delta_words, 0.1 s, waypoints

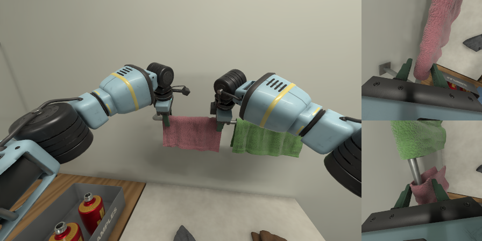R 161 206 539, 8 81 58, -11 59 -80, 51. L -54 200 570, 7 90 43, -11 44 -89, 48. Base. Head 8 20. Camera 1480, 0 34 94, 100 0 0

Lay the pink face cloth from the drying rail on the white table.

R right 0 tipaway 0 close 8 L near 1 tipaway 1 close 9 B500501500 E500502
